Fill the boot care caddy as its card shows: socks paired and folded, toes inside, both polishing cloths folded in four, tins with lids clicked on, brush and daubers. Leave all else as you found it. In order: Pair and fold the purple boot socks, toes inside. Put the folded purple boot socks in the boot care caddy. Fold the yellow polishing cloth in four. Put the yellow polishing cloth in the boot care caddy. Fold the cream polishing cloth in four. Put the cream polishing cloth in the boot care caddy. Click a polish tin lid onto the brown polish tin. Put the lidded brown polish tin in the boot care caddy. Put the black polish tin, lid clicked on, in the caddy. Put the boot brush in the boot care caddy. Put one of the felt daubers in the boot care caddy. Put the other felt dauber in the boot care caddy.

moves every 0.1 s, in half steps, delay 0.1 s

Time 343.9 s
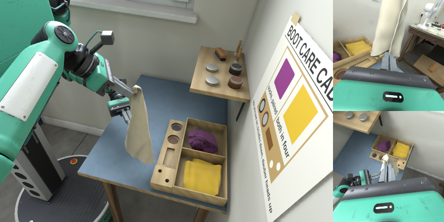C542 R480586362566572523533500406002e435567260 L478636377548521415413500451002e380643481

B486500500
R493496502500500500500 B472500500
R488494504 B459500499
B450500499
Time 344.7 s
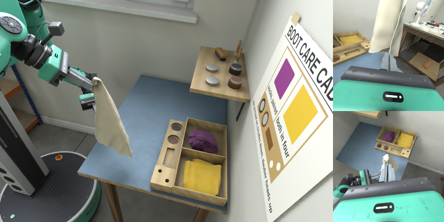C542 R450586369566572523533500406002e405567266 L448636384548521415413500451002e350643488

B464500500
B477500500
hold
L504502500500500500500
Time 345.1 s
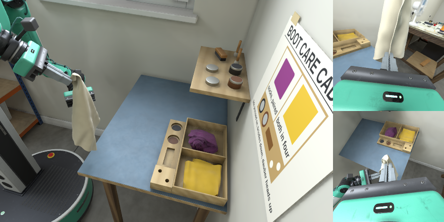C542 R434586373566572523533500405002e389567270 L431636387548521415413500451002e335643491

hold
hold
hold
hold
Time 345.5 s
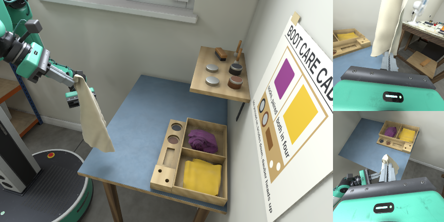C542 R435586372565572523533500405002e389567270 L433637387548521415413500451002e335643492

hold
hold
hold
hold
